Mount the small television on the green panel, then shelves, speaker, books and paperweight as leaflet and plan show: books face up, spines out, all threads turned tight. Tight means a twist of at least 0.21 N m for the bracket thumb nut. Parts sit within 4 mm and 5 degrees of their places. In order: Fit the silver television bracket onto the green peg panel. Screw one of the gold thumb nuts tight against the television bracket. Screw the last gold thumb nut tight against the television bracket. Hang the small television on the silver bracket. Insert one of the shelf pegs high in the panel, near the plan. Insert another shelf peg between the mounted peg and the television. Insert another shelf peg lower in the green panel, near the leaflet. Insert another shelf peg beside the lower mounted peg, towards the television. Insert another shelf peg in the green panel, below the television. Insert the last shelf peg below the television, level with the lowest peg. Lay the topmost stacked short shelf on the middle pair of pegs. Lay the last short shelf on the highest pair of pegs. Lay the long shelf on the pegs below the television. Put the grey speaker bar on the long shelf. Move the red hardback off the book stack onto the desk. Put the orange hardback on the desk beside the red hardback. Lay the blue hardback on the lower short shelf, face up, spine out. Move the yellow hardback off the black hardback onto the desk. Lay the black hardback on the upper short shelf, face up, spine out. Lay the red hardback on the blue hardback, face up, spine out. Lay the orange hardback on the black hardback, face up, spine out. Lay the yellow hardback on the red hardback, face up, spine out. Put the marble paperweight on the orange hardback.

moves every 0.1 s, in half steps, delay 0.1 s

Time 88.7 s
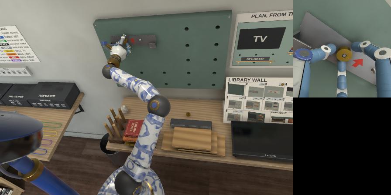C547 R442660505521500598597491479037t500476646i526515646m478512646e486670386

Ri499499500m499501500
R500498500497500484500i498499500
R502496499494500462500
R501496497488500432500
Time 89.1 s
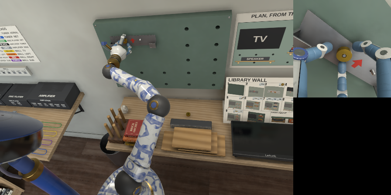C547 R442660505521500598596482479042t500471646i526515646m475514646e486669386

R499498498480500408500
R499498498478502396500
R502498499477502394500
R502500499476502394500e463456472
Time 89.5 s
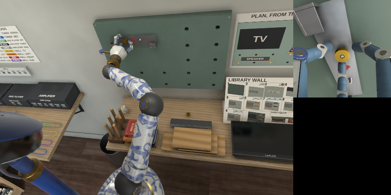C547 R442660505521499598562423486042t500471646i525515646m475514646e480658380

R502498499476502394500
R500498500475500394500
R499498498477500394500
R501498497477502392500
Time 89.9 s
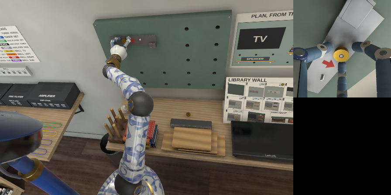C547 R442659505520499598486401502042t500471646i525515646m475514646e472650375

R502500499477502392500
R502500499475502394500e468484487
R502500499475502394500
R502498499477502394500
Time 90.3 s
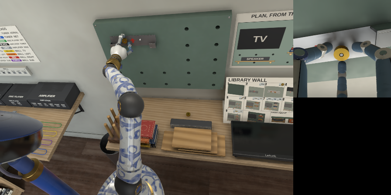C547 R442659505521499598419443517042t500471646i525515646m475514646e464645371

R499498498477502394500
R501498497477502392500
R500498500477502392500
R500500500477502394500
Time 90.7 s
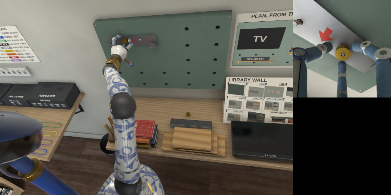C547 R442659505521499598405523521042t500471646i525515646m475514646e457642369

R500500500477500394500
R502498499477500392500
R501498497477502394500
R501500497477502394500
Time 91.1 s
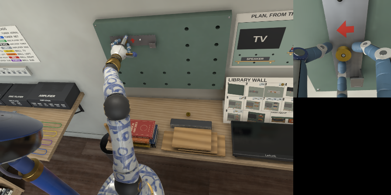C547 R442659505521499598452587511042t500471646i525515646m475514646e452641367

R500500500477502392500e489498497
R502498499477502392500
R502498499477502394500
R499498498477500394500
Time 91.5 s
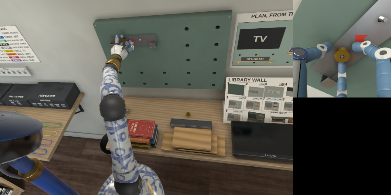C547 R443659504521499598531595494042t500471646i525515646m475514646e449640366

R500500500477500394500
R502500499479502406500
R500500500483502423500
R500498500491500453500
